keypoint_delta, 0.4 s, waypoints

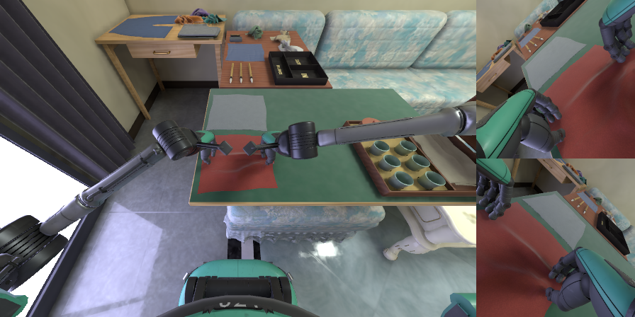R 95 428 316, 0 100 1, -17 -1 99, 16, tips 15 30 124, 22 60 126, 4 62 125, -13 60 122, -27 71 110. L -95 429 319, 1 100 1, -18 1 -98, 18, tips 15 -31 124, 21 -63 125, 4 -65 125, -13 -62 122, -28 -63 109. Base. Head 0 42. Camera 1215, 0 81 59, 100 0 0

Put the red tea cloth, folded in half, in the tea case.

R499498507510500446492499555t500471500i499532499m500531500r501530499l500522498 L500498501490501451508500548t500528500i500472500m500475501r500474501l501472499 B500500500 E500500
